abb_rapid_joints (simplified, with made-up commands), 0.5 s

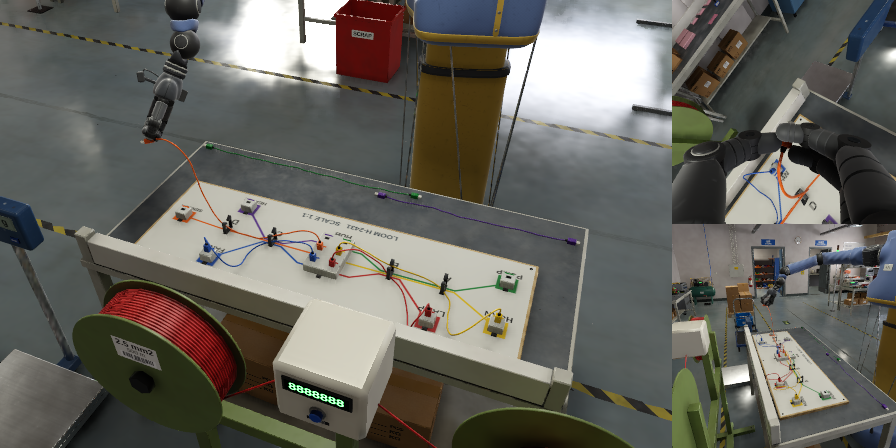R joints 72 92 -86 99 -44 -24 -107, 690 -876 337, 52 -33 -79, -84 -34 -42, 0, tips 0 -14 161, 15 0 157, -15 16 162. Torso joints 931. Base. Camera 1975 -197 1184, -76 -10 -64, -13 99 0
MoveAbsJ [72.5,92.2,-86.4,98.5,-44.0,-24.1,-106.7], v10, fine, tool0;
g_MoveTo 0.0;
Set_thumb [0.0,-14.0,161.2];
Set_index [15.2,0.4,157.5];
Set_middle [-15.2,16.0,162.3];
Set_torso [930.6];
Set_base [0.0,0.0,0.0];

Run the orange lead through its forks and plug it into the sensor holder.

MoveAbsJ [71.9,92.1,-86.7,97.9,-43.6,-23.1,-101.1], v10, fine, tool0;
Set_thumb [0.0,-6.0,157.2];
Set_index [15.2,0.3,157.7];
Set_middle [-15.2,-1.0,152.3];
